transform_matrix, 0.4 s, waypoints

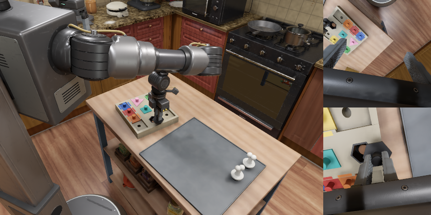R 421 -295 84, -1 0 -100, -54 -84 0, 19. L 315 15 490, 0 0 -100, 0 100 0, 110. Base. Camera -353 -615 832, 72 28 -64, 38 -92 2
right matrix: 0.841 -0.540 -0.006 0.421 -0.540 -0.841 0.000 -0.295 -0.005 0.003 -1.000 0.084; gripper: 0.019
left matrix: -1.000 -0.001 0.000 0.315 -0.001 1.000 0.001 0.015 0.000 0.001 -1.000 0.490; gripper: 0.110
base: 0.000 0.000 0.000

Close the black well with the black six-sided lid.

right matrix: 0.834 -0.551 0.002 0.438 -0.551 -0.834 0.003 -0.267 0.000 -0.003 -1.000 0.077; gripper: 0.000
left matrix: -1.000 -0.001 -0.001 0.315 -0.001 1.000 0.001 0.015 0.001 0.001 -1.000 0.490
